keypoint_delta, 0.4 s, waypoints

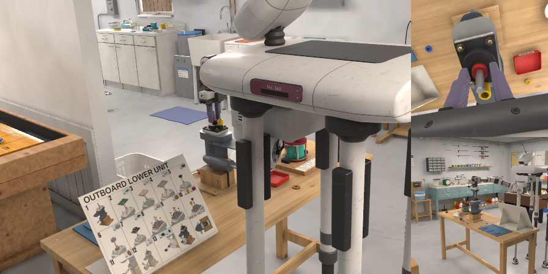R -4 556 1800, 0 100 0, 71 0 70, 30. Base. Camera 858, -2 33 94, 100 7 0

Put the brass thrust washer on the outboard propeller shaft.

R501430500 B500500500
